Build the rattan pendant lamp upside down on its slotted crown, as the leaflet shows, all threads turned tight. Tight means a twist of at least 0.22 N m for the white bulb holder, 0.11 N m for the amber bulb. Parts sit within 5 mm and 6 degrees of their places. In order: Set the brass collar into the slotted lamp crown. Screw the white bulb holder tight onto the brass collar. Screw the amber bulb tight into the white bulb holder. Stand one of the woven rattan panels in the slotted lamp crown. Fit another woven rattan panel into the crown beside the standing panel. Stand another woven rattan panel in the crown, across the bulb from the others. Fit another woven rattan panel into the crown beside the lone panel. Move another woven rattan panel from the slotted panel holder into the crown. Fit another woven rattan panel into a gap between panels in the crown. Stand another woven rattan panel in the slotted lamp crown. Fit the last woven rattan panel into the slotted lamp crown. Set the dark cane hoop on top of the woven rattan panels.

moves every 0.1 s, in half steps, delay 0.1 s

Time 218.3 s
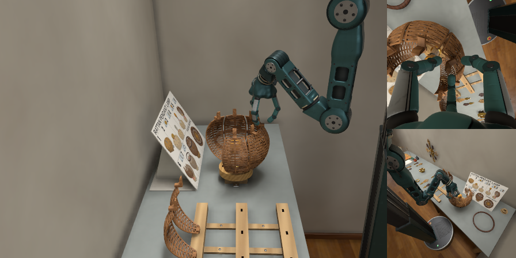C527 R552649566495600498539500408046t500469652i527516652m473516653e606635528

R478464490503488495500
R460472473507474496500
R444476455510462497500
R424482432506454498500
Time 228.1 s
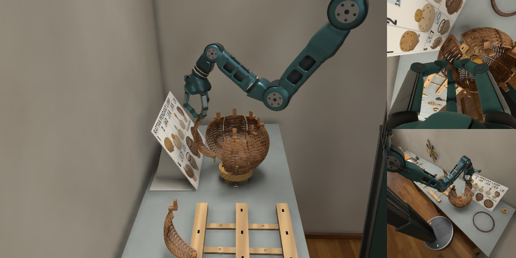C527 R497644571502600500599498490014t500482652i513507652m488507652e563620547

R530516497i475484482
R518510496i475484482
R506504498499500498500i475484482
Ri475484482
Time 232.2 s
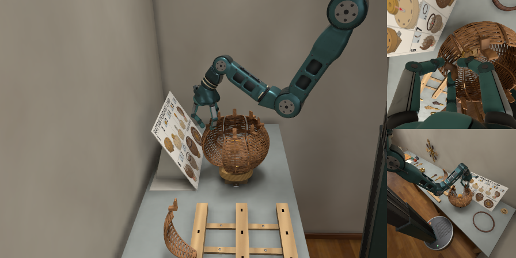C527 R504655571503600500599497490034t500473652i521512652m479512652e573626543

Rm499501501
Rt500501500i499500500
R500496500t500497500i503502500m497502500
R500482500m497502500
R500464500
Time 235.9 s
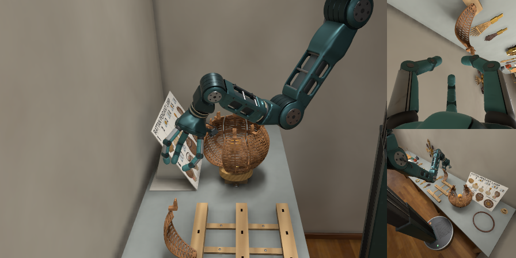C527 R476640479458583463525471407046t500469652i527516652m473515652e559618507

R488506443544412488500
R490508442543410489500
R490512442542410487500
R491514444538414488500
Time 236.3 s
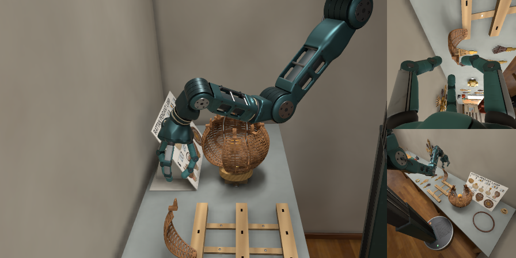C527 R475642467487596477576495436046t500469652i527516652m473515652e551607498

R491520452530426490500
R495526464522442491500
R498530482511468494500
R501528496
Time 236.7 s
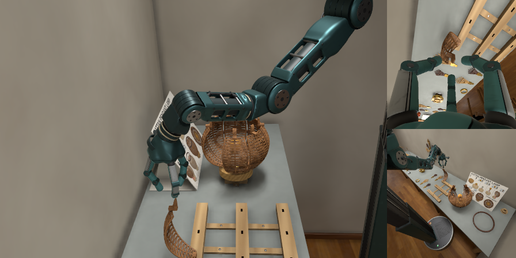C527 R473647458503600498599497484046t500469652i527516652m473515652e545596490

R501520502
R501506502501500502500
R500500500
R501500497500500500500
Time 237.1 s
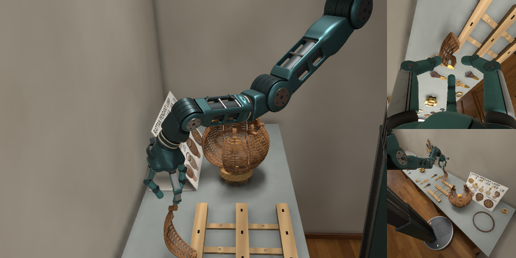C527 R473651457503600500599497489046t500469652i527516652m473515652e545596489

hold
R500500500
R499506503
R499514503
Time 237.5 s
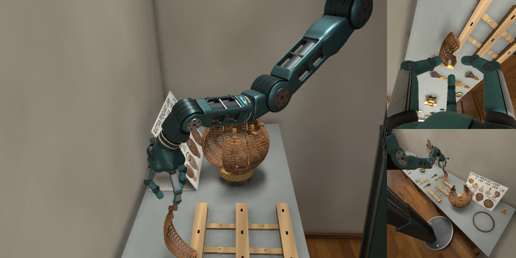C527 R473651457503600500599497489046t500469652i527516652m473515652e545595489

R499524503497500499500
R500532500t500502500i498499500m502499500
R500536500500500500500m503498499
R499534498t500508497i489494496m511493496
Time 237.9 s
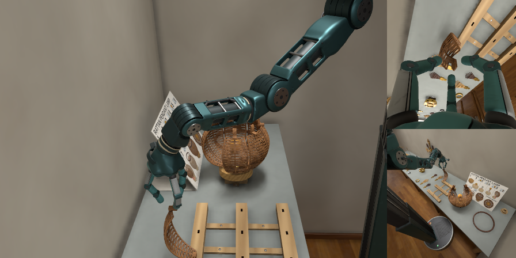C527 R473655457504600499599496489046t500469652i527516652m473515652e545595490

R500526500t500502500i497498500m502499500
R500518500t500506498i492495497m507496497
R500510500t500498502i503502502m496502502
Rt500502500i496498499m504498499
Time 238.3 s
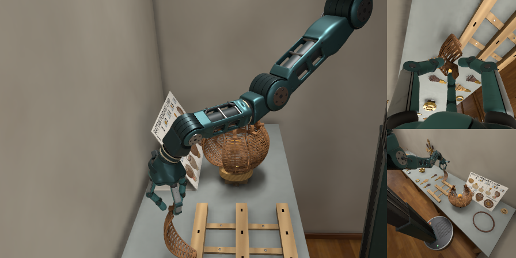C527 R473661457504600500599496489033t500474651i521512651m479512651e545594489

Rt500497501i504502502m496502502
Rt500501501i500500502m499500502
Rt500503501i499499502m501499502
hold
Rt500505500i495497500m505497500
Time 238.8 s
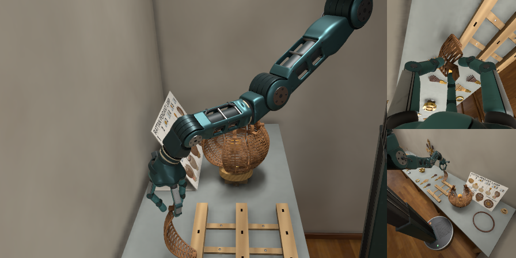C527 R473662457503600499599496489031t500476652i520512653m479512653e545594489

Rt500505500i495497500m505497500
Rt500505500i495497500m505497500
Rt500501500i495497500m505497500
Rt500500499i494497499m506497499
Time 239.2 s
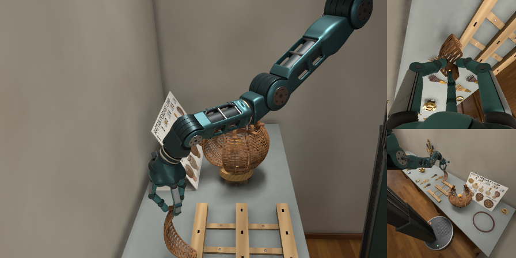C527 R473662457503600499599497489021t500480653i516509653m484509653e545594489

Rt500500499i498499499m506497499
Rt500502499i497499499m502499499
Rt500510497i488493494m511494494
Rt500518492i478487486m520488487
Rt500523488i472484480m527484480
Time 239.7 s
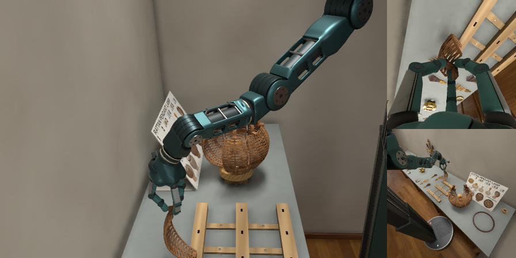C527 R473662457504600499599496489017t500480653i513508653m487507653e545594489

hold
Rm526485481
Rt500521489
Rt500515493i480488488m519489488
R500498500i481489488m518489488
R500484500
R500466500
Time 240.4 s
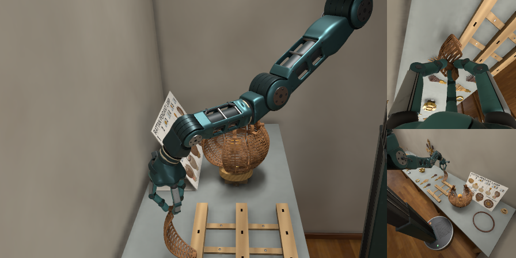C527 R473661457504600499599496489015t500481652i513507653m488507652e545595489

R500450500
R501442504500502500500
R502440514497516505500
R507446527493536511500
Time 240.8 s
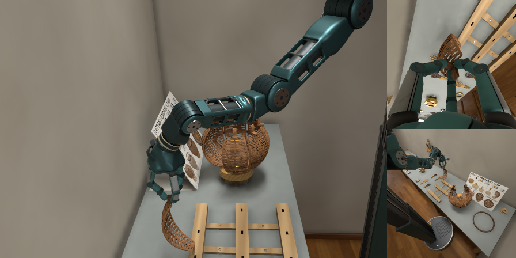C527 R473649458502600498599498485015t500481652i513507653m488507652e546597490

R513462546485562518500t500516492i479488486m520488487
R518478562478584522500t500518491i477486484m522487485
R524496568471594522500t500520489i475485482m524486483
R525508565469596520500t500521489i474484481m525485482
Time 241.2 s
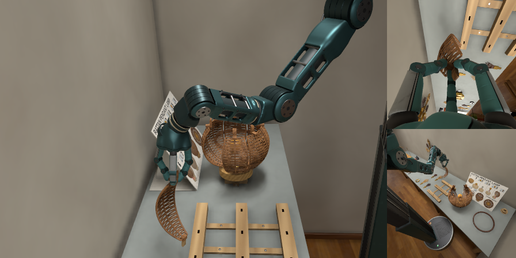C527 R475643467486598488581504442015t500481652i513507652m488507652e551606494

R526518563464594518500
R525524559459592517500
R527530559457592516500
R528532556452590513500
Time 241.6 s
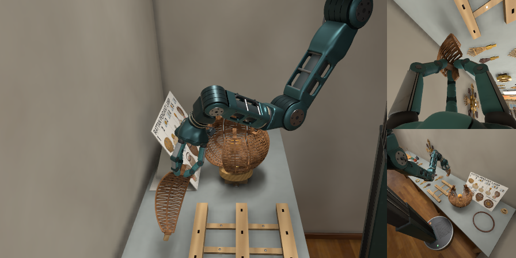C527 R480647480461590479526488404015t500482652i513507652m488507652e560617502

R529534552447586513500
R528534548445584511500
R525532545442584508500
R524528543439582505500
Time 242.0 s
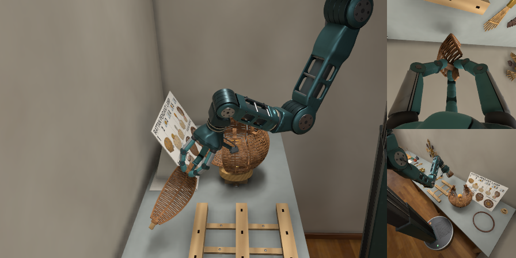C527 R486654491440577477469452418015t500482652i513507652m488507652e570625511

R523522539437580499500
R520516536436580495500
R517508534436580491500
R517502532435580487500
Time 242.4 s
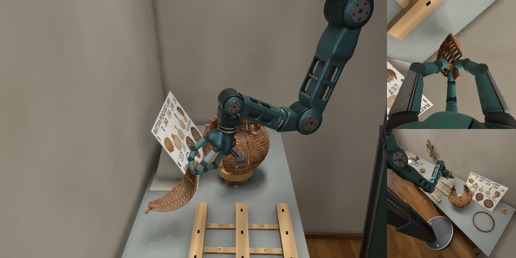C527 R490658499429568484435427478015t500482652i513507652m488507652e578630519

R515494533438578482500
R513486534439578480500
R510480539442580475500
R508474544447582471500
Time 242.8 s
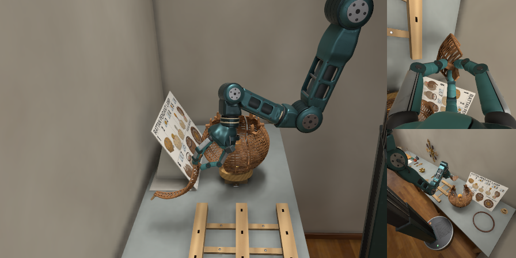C527 R493656507432573493434443549015t500482652i513507652m488507652e581631524

R505470549450584468500
R504468551453584465500
R503466556459586463500
R503468562463588462500
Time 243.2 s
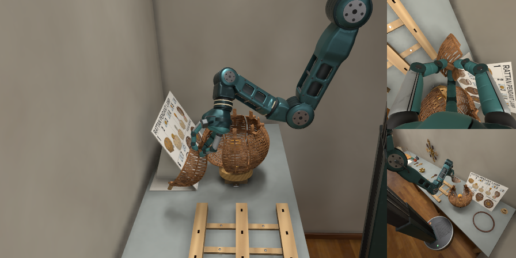C527 R494650517451587501470482594015t500482652i513507652m488507652e576629528

R504472566467590462500t500515493i480488487m519489488
R507474569473590462500t500514493i481488488
R511480574478592463500
R517486579482590464500
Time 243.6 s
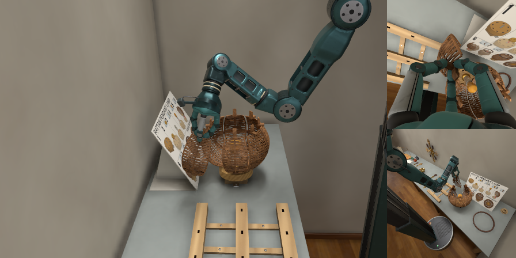C527 R496644534483599504541504591015t500482652i513507653m488507652e567625536

R526496574488578470500
R532504567495560477500
R537512551498534486500t500516492i480488486m520489487
R537516537500514494500t500515493i481488488m518489489
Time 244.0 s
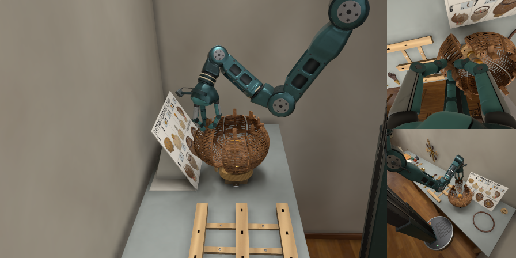C527 R503645548502600501577498564015t500482652i513507652m488507652e567624541

R533518525
R528516521
R516510512
hold
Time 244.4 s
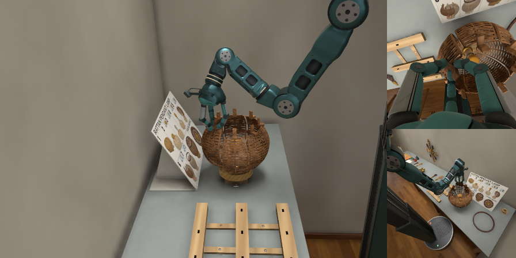C527 R509648553503600501577497563015t500482652i513507652m488507652e571626542

hold
hold
R503502501
R504504505500502500500
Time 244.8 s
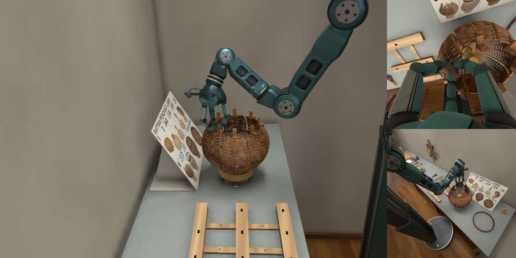C527 R508648553503600501577497563015t500482652i513507652m488507652e571626542

R504504505
R503504503
R501504502
hold
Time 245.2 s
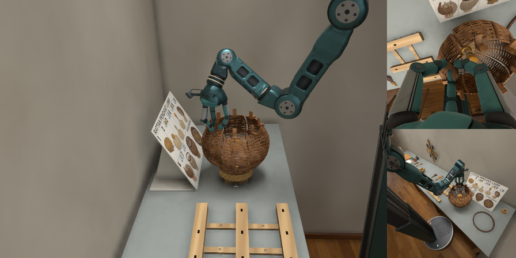C527 R509649554503600501578497563015t500482652i513507652m488507652e572626542

R500502500
hold
R500502500
hold
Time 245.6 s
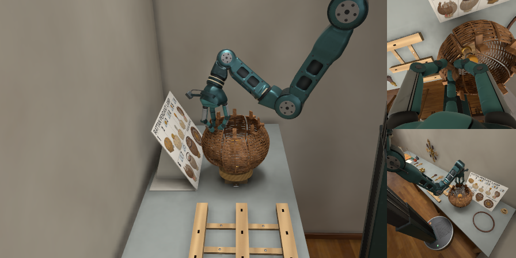C527 R509650554503600501578497563015t500482652i513507652m488507652e572627542

R500504500
R500506500
hold
hold
hold
